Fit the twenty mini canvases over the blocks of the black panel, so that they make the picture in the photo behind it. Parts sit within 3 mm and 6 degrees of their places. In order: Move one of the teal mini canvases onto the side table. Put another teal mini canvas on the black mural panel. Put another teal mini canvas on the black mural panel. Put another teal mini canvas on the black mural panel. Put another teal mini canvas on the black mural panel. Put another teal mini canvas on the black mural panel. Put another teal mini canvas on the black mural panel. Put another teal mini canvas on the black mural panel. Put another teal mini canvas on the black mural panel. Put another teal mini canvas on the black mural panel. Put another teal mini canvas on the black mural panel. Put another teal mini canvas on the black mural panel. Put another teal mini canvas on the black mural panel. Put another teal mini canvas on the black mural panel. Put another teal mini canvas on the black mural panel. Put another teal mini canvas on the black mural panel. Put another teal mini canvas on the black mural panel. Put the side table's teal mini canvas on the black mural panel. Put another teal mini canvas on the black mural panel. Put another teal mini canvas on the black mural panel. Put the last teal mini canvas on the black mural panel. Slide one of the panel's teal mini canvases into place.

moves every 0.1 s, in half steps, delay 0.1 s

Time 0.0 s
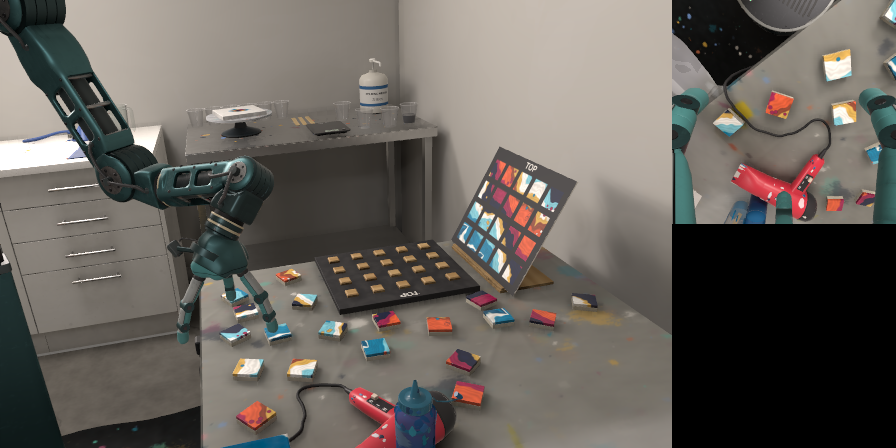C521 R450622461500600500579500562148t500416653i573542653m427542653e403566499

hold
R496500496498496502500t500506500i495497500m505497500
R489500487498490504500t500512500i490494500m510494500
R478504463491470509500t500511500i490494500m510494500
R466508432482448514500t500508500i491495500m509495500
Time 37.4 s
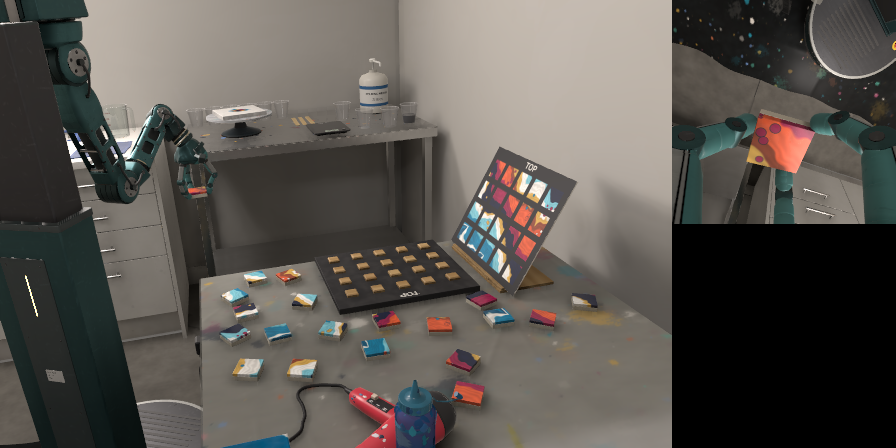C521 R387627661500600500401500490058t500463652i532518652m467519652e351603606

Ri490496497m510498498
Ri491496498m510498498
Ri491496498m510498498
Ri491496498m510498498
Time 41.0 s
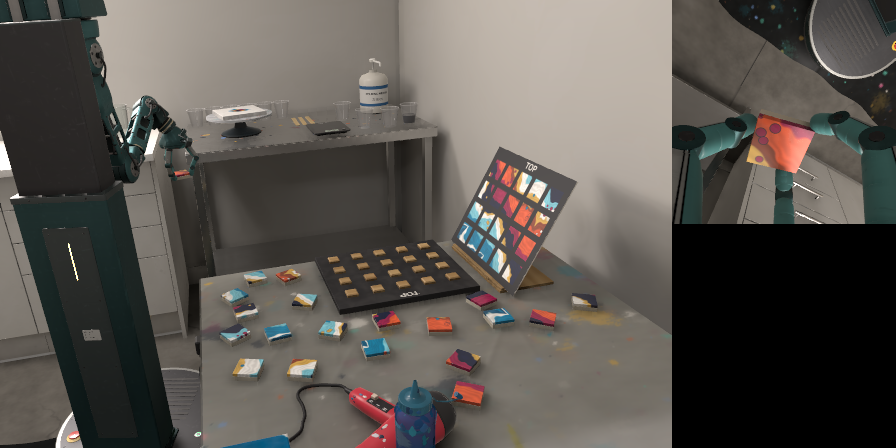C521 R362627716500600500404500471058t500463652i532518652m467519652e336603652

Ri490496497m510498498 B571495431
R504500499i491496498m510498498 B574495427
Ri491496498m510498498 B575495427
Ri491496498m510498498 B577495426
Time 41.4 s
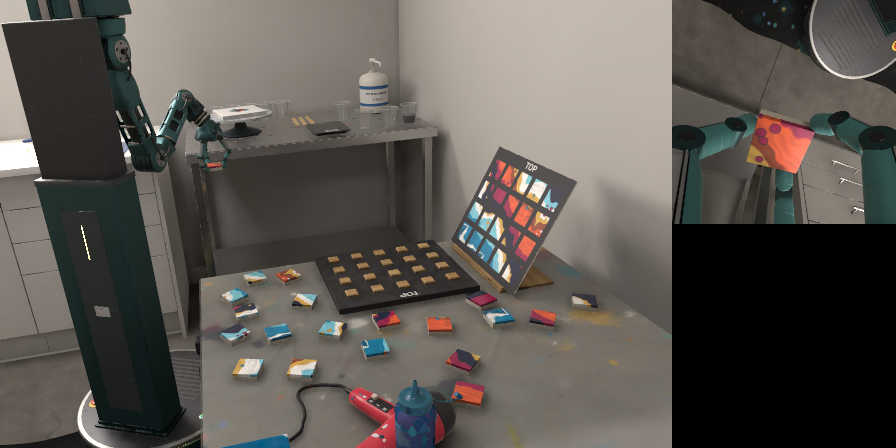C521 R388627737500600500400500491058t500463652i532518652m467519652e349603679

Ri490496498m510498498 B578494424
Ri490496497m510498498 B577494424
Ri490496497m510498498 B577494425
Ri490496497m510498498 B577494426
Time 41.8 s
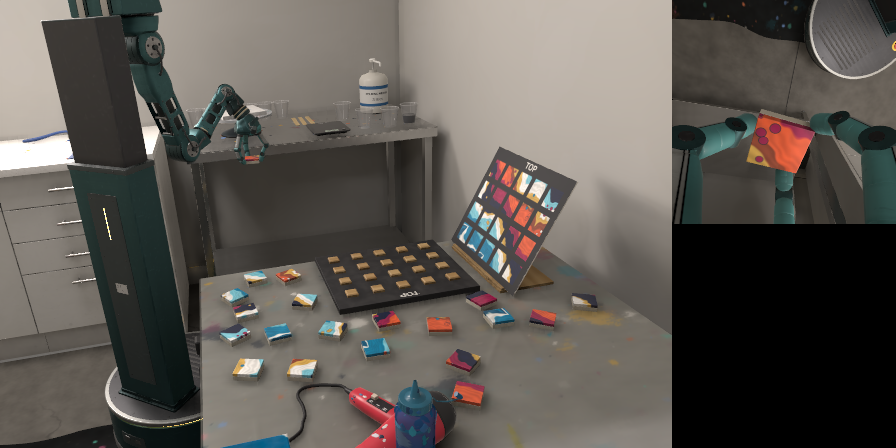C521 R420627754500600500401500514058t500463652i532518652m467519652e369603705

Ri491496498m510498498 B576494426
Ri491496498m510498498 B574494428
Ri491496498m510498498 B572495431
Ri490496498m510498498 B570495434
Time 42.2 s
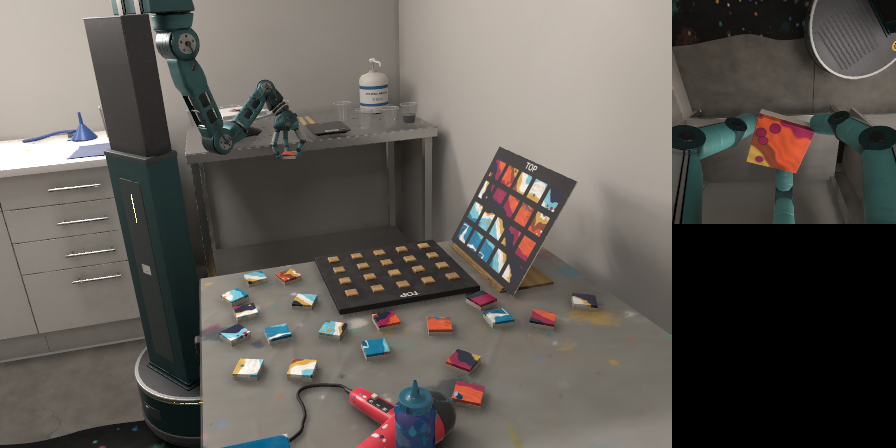C521 R454627763500600500406500535058t500463652i532518652m467519652e394603726

Ri490496497m510498498 B567495436
Ri490496497m510498498 B564496438
Ri490496497m510498498 B560496443
Ri491496498m510498498 B555497448
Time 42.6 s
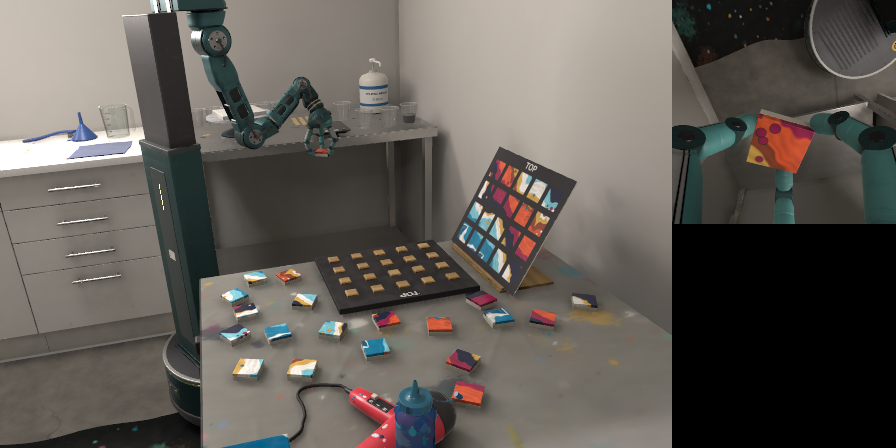C521 R484627765500600500414500552058t500463652i532518652m467519652e419603741

R498498499i491496498m510498498 B550497452
Ri491496498m510498498 B546497458
Ri490496497m510498498 B541498462
R498500499i490496497m510498498 B535498470
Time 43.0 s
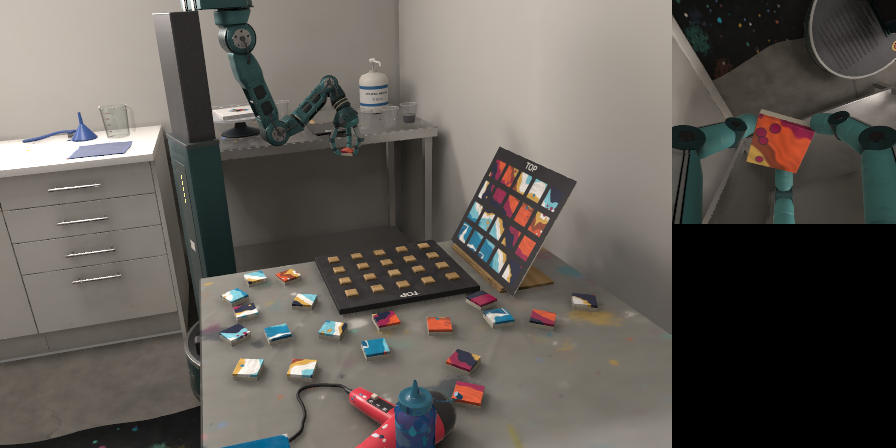C521 R507627762500600500423500564058t500463652i532518652m467519652e440603748

Ri490496498m510498498 B529499475
Ri491496498m510498498 B524499481
R496498500i491496498m510498498 B518499487
Ri490496497m510498498 B512499491
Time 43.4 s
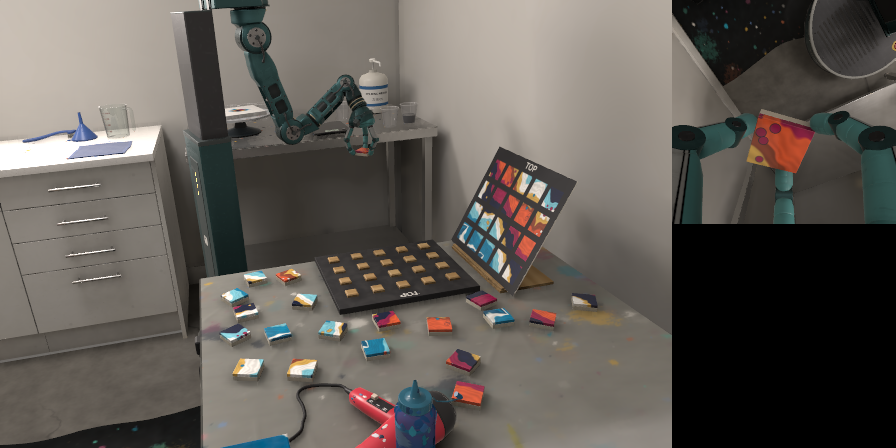C521 R520627759500600500428500569058t500463652i532518652m467519652e453603750

R497498501i490496497m510498498
Ri490496497m510498498 B502499496
Ri491496498m510498498 B502499492
Ri491496498m510498498 B506499484
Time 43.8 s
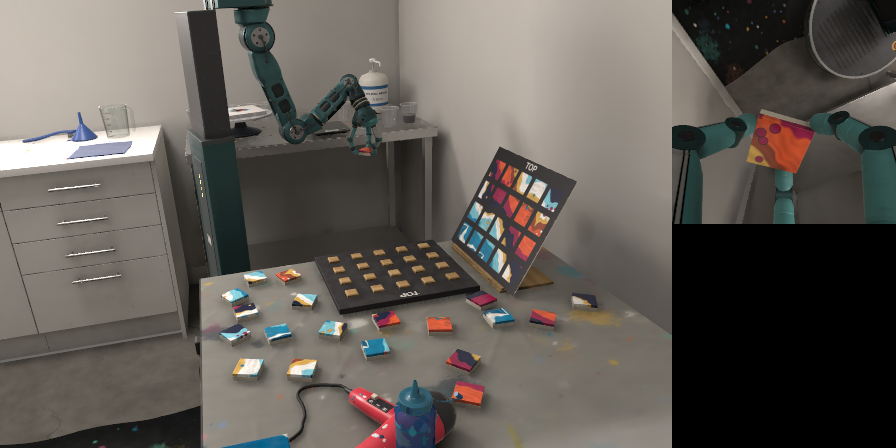C521 R522627759500600500429500570058t500463652i532518652m467519652e456603751

Ri491496498m510498498 B509499479
Ri490496498m510498498 B511499475
Ri490496497m510498498 B513499471
Ri490496497m510498498 B516499465
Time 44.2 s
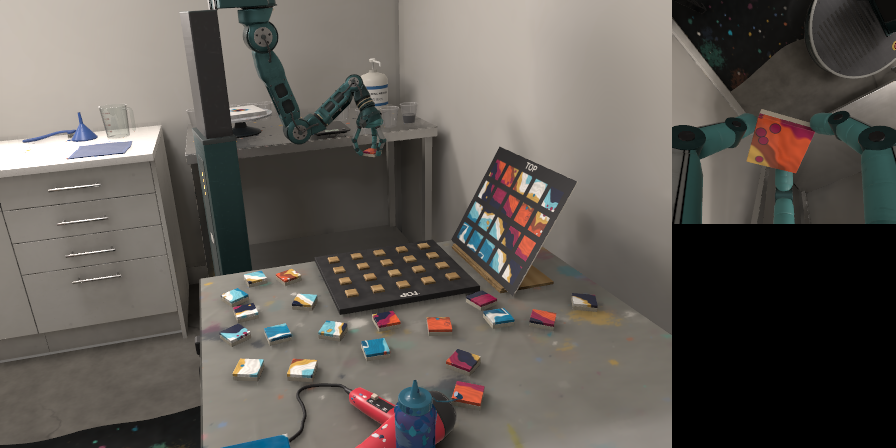C521 R527627753500600500434500575058t500463652i532518652m467519652e460603750

Ri490496497m510498498 B519499459
R501500498i491496498m510498498 B521499454
Ri491496498m510498498 B523499450
Ri491496498m510498498 B525498445
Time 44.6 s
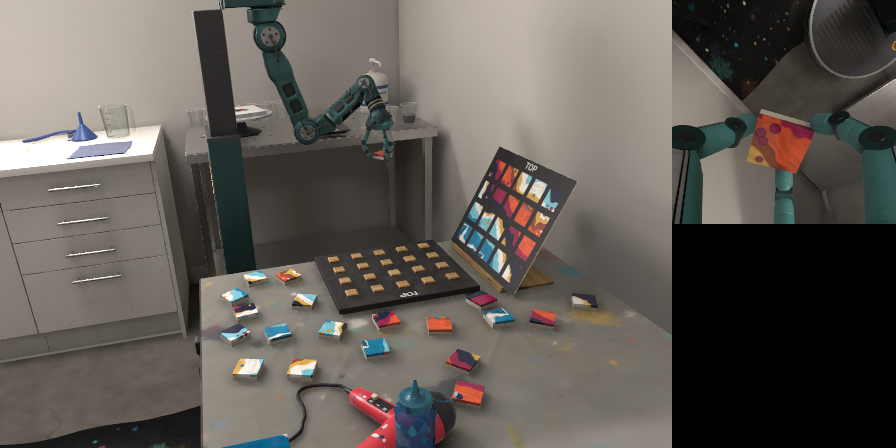C521 R536627741500600500444500583058t500463652i532518652m467519652e469603747

Ri490496497m510498498 B527498441
R500500498i490496497m510498498 B529498438
Ri490496498m510498498 B531498434
Ri491496498m510498498 B532498430
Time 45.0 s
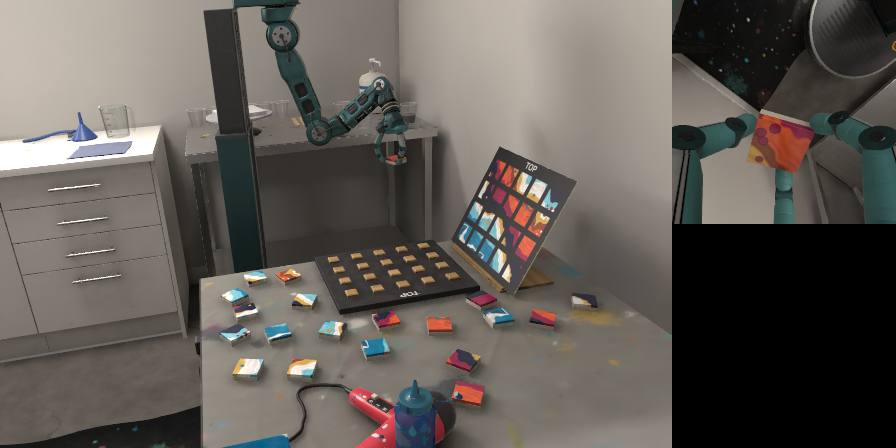C521 R546627722500600500461500592058t500463652i532518652m467519652e481603741

Ri491496498m510498498 B533498426
Ri490496497m510498498 B534498424
Ri490496497m510498498 B535497420
Ri490496497m510498498 B536497417
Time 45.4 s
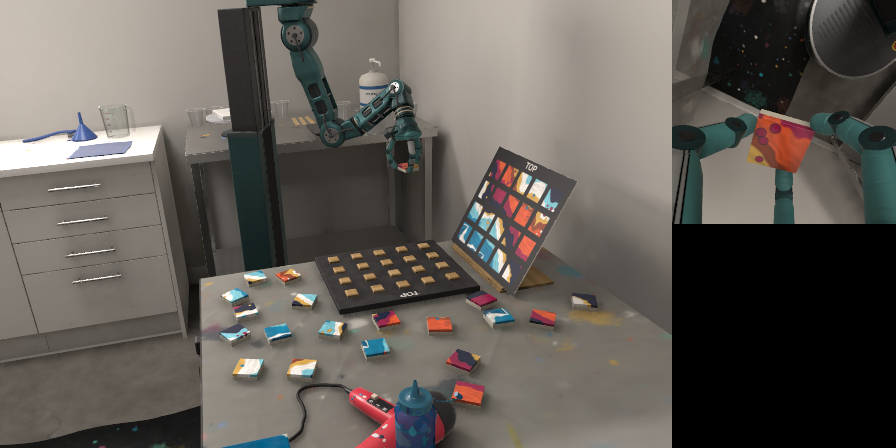C521 R554627698500600500483500598058t500463652i532518652m467519652e494603731

R500500498i491496498m510498498 B537497415
Ri491496498m510498498 B538497415
Ri491496498m510498498 B538497414
Ri490496498m510498498 B538497414
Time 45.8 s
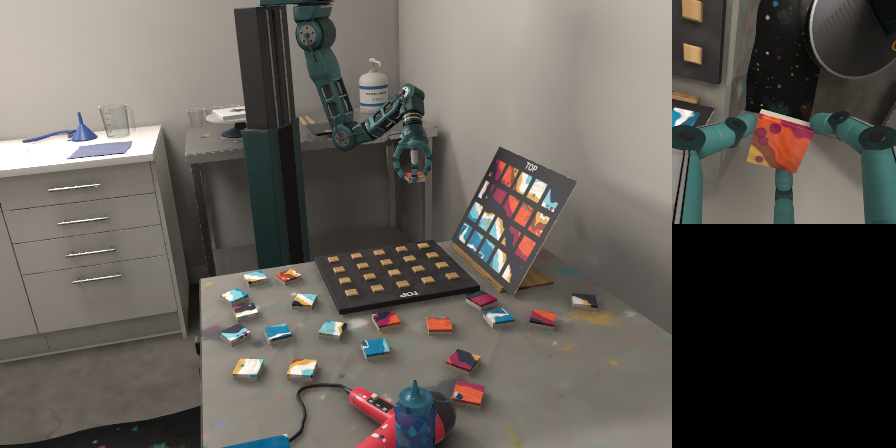C521 R555627668500600500508500600058t500463652i532518652m467519652e506603716

Ri490496497m510498498 B538497414
Ri490496497m510498498 B537497414
Ri490496497m510498498 B536497415
Ri491496498m510498498 B536497417
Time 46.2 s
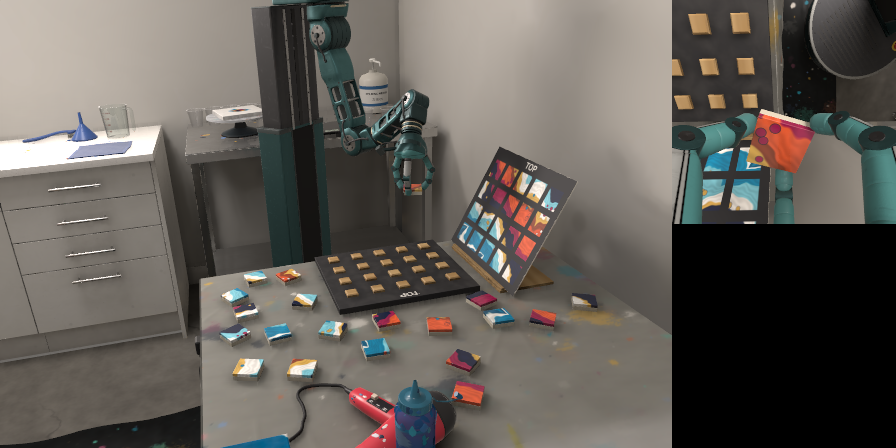C521 R549627640500600500533500594058t500463652i532518652m467519652e514603698

Ri491496498m510498498 B536497419
Ri491496498m510498498 B535497421
Ri491496498m510498498 B533497423
Ri490496497m510498498 B531497428
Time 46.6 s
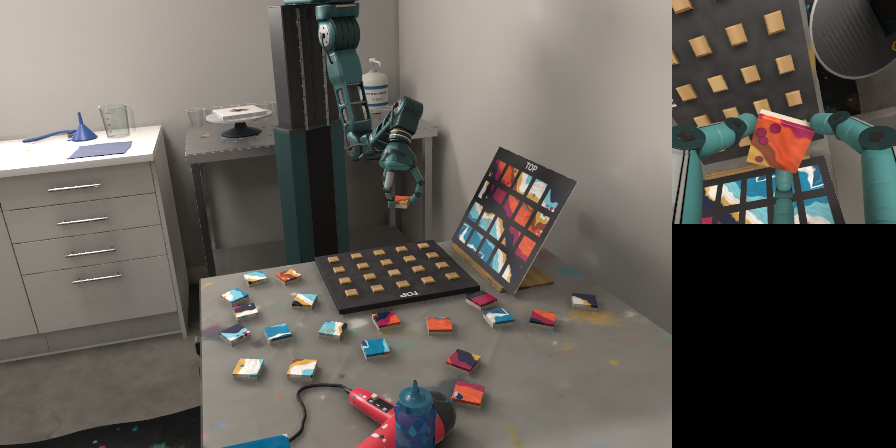C521 R538627618500600500553500585058t500463652i532518652m467519652e516603680

Ri490496497m510498498 B530498432
Ri490496497m510498498 B528498437
Ri491496498m510498498 B526498441
Ri491496498m510498498 B525498444
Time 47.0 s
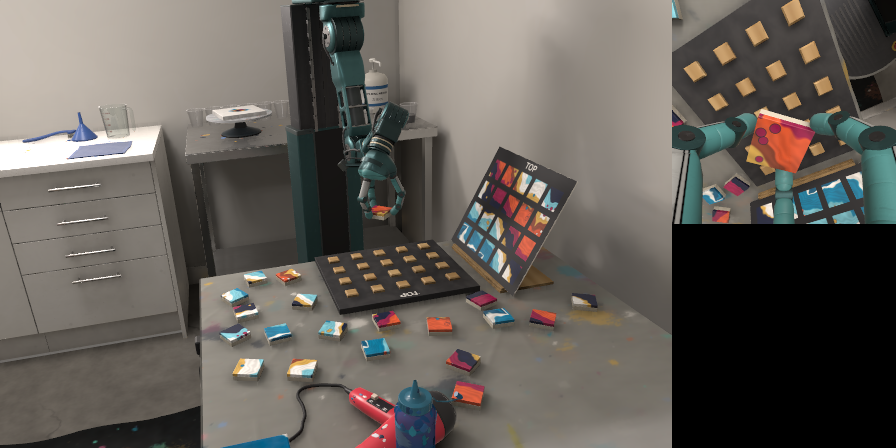C521 R521627598500600500571500570058t500463652i532518652m467519652e515603665

Ri491496498m510498498 B523498450
R502500501i491496498m510498498 B520499456
Ri490496497m510498498 B517499462
Ri490496497m510498498 B515499466
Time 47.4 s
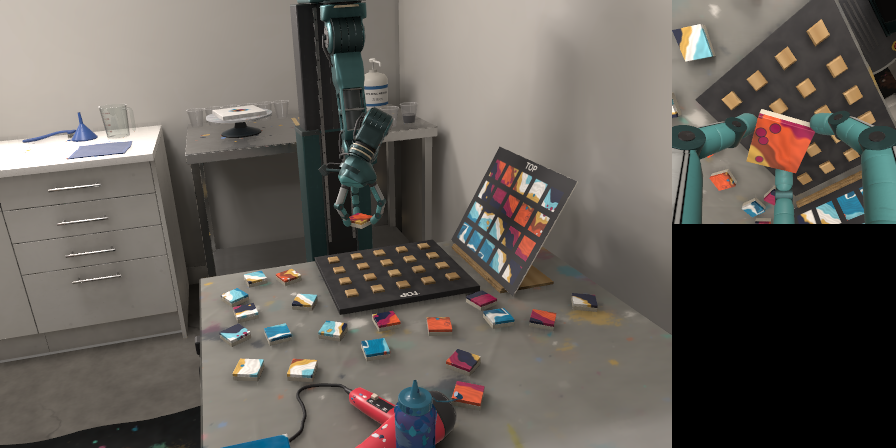C521 R509627586500600500581500559058t500463652i532518652m467519652e512603654

Ri490496497m510498498 B513499469
Ri491496498m510498498 B511499476
Ri491496498m510498498 B508499482
Ri491496498m510498498 B505499487
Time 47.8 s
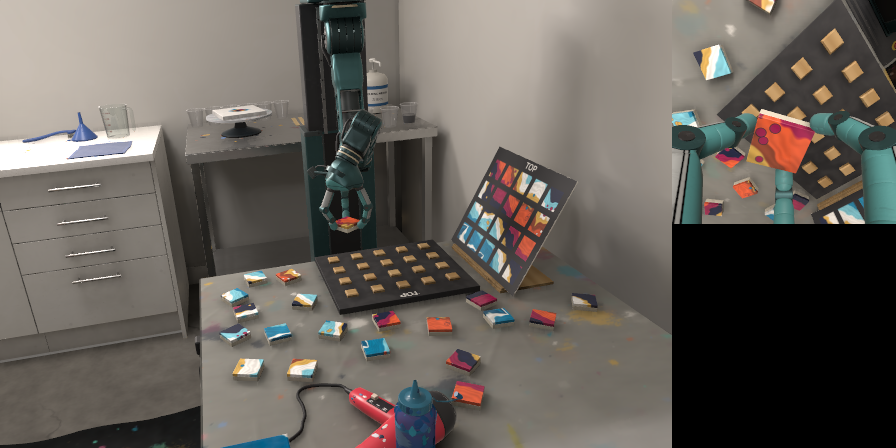C521 R501627581500600500585500552058t500463652i532518652m467519652e510603647

Ri491496498m510498498
R502498502i490496498m510498498
Ri490496497m510498498
Ri490496497m510498498
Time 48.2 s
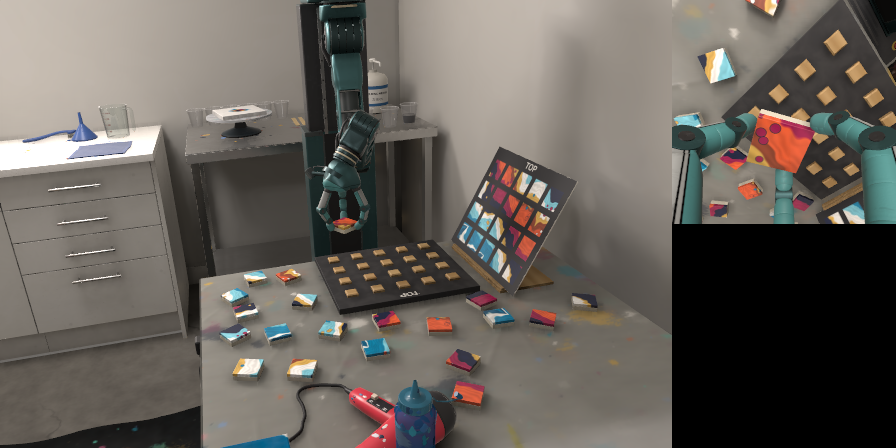C521 R500627580500600500586500551058t500463652i532518652m467519652e509603646

Ri490496497m510498498
Ri491496498m510498498
Ri491496498m510498498
Ri491496498m510498498
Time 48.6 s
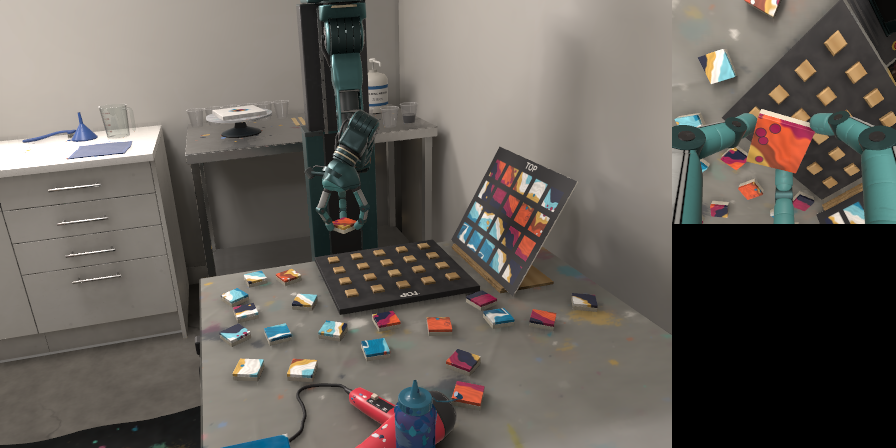C521 R500627580500600500586500551058t500463652i532518652m467519652e509603646

Ri491496498m510498498
Ri490496497m510498498
Ri490496497m510498498
R500498500i490496497m510498498 B500500500
R500488500i491496498m510498498e500488500
R500472500i491496498m510498498e500472500
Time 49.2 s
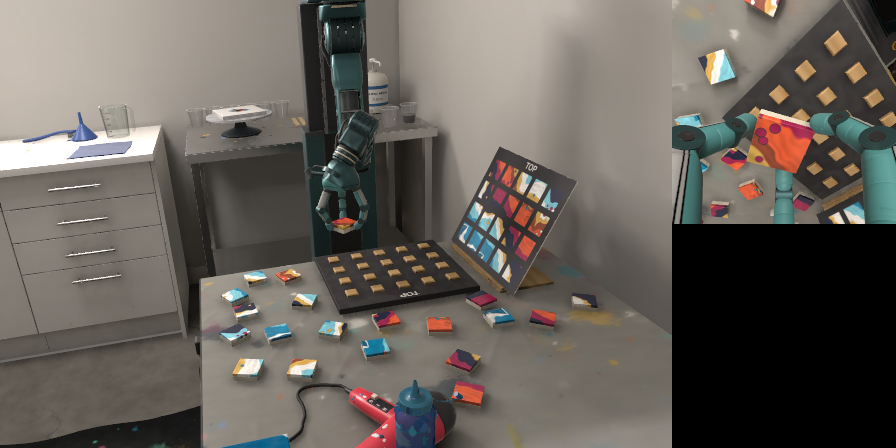C521 R500627580500600500586500551058t500463652i532518652m467519652e509603646

R500464500i491496498m510498498e500464500
R500472500i491496498m510498498e500470502
Ri490496498m510498498
Ri490496497m510498498
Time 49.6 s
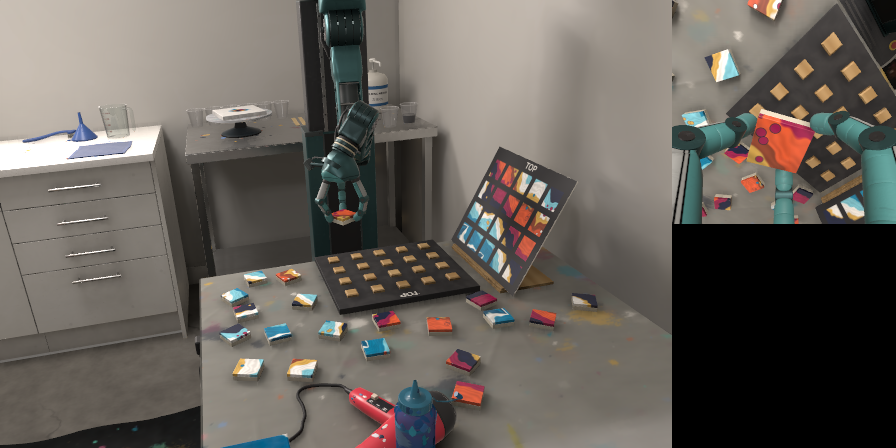C521 R500621580500600500586500551058t500463652i532518652m467519652e509597646

Ri490496497m510498498
Ri490496497m510498498
Ri491496498m510498498
R502500500i491496498m510498498
R507506497500502500500i491496498m510498498
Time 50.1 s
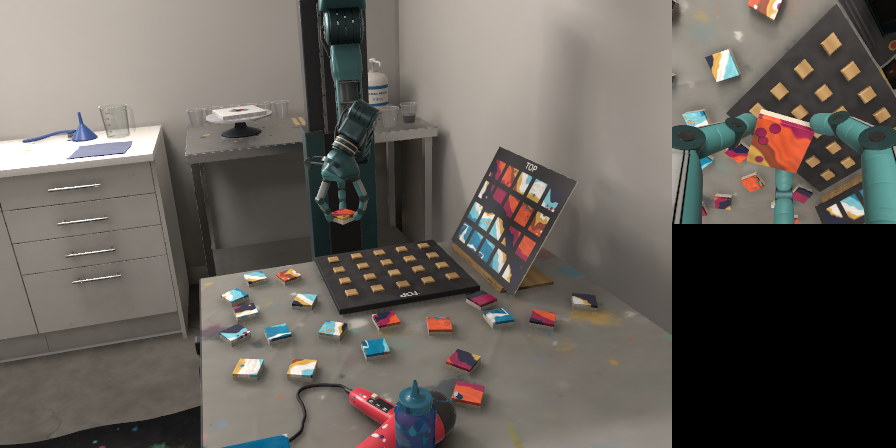C521 R500621580500600500586500551058t500463652i532518652m467519652e509597646

R518514491500508500500i491496498m510498498
R542532481500516500500i490496497m510498498
R568550474500522500500i490496497m510498498
R587562472500526500500i490496497m510498498
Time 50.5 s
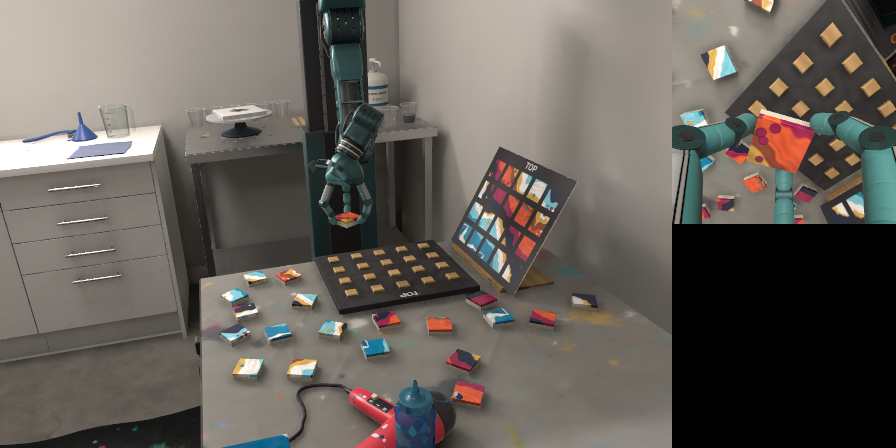C521 R504624579500600500589500546058t500463652i532518652m467519652e510596645

R599566474500530500500i491496498m510498498
R603564481500530500500i491496498m510498498
R606562489498530500500i491496498m510498498
R606560498498528500500i491496498m510498498
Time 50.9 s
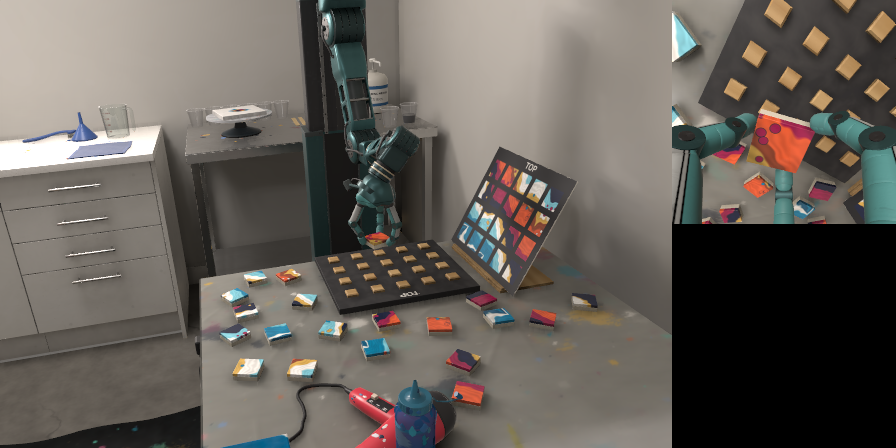C521 R523637574499600501596500527058t500463652i532518652m467519652e518594639

R605558503498526498500i490496497m510498498
R600554507500524498500i490496497m510498498
R586546510500522498500i490496497m510498498
R557530509500516500500i491496498m510498498
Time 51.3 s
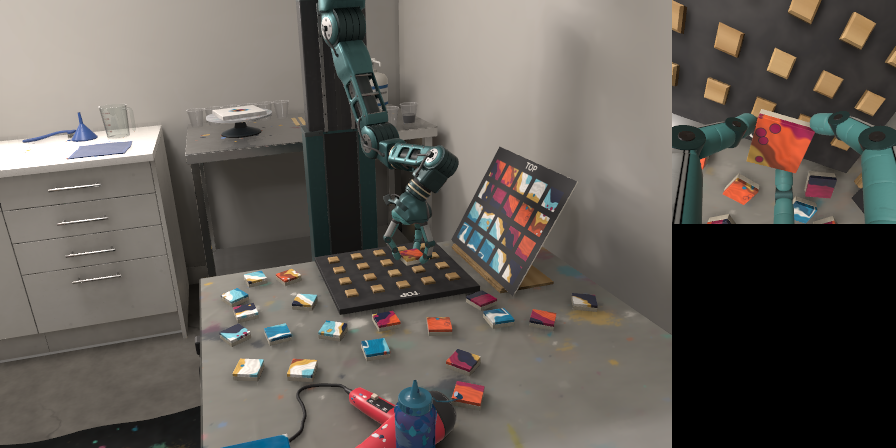C521 R545649574500600500600500509058t500463652i532518652m467519652e529588632

R529516506i491496498m510498498
R512504502500502498500i491496498m510498498
Ri491496498m510498498
Ri490496498m510498498
